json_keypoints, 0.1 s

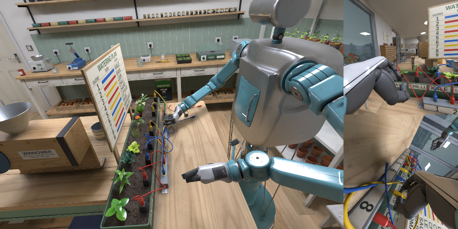R 550 -136 70, 96 1 -29, 1 100 7, 2, tips 17 34 106, 19 57 108, 7 45 62. L 443 334 170, 63 -43 -65, -76 -50 -41, 12, tips 17 -28 106, 17 -66 108, 6 -44 74. Base. Camera 481 696 652, 1 -84 -54, -100 3 -7
{"right": {"points": [434.5, -137.8, 104.2, 549.5, -146.9, 69.2, 549.6, -125.2, 70.7], "thumb": [17.2, 34.1, 106.4], "index": [18.7, 56.8, 108.4], "middle": [6.7, 44.9, 62.1]}, "left": {"points": [367.1, 385.1, 247.3, 430.5, 325.5, 163.1, 454.9, 341.6, 176.2], "thumb": [17.2, -27.9, 106.3], "index": [17.4, -65.7, 107.7], "middle": [6.0, -43.9, 73.9]}, "base": [0.0, 0.0, 0.000]}

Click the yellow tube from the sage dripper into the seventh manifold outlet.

{"right": {"points": [434.5, -137.8, 99.6, 549.4, -146.1, 64.7, 549.6, -126.1, 66.0], "thumb": [18.2, 41.6, 103.4], "index": [19.4, 49.3, 104.4], "middle": [6.7, 45.6, 61.7]}, "left": {"points": [367.2, 385.1, 247.2, 430.4, 325.5, 163.0, 455.1, 341.8, 176.2], "thumb": [16.8, -27.3, 106.4], "index": [17.1, -65.7, 107.6], "middle": [5.7, -44.0, 73.2]}}
